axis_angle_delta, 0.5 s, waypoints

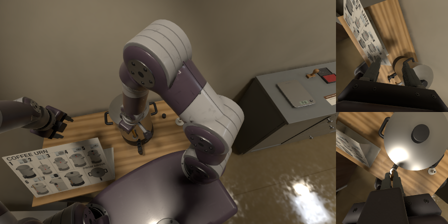R 352 -34 346, 27 14 -95, 47 -88 0, 11. L 428 194 427, 31 0 -95, 62 -76 20, 59. Base. Camera 1 -32 984, 45 -25 -86, -48 -88 0

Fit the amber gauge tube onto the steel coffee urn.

right position: 0.0 0.0 -5.1; rotation: -0.09 -0.99 -0.09 0.1; gripper: 0.1
left position: 0.0 0.0 0.0
base: 0.0 0.0 0.0
